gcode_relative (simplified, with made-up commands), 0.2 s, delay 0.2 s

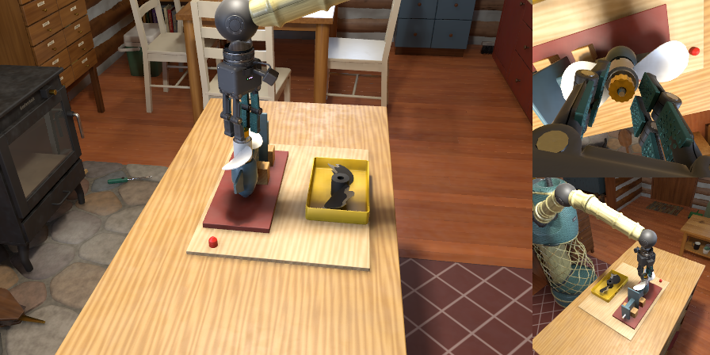R 922 -521 208, 0 1 -100, 77 64 1, 37. Camera 1005 481 720, -11 -83 -54, -99 14 -2

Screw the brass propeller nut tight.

G4 P0
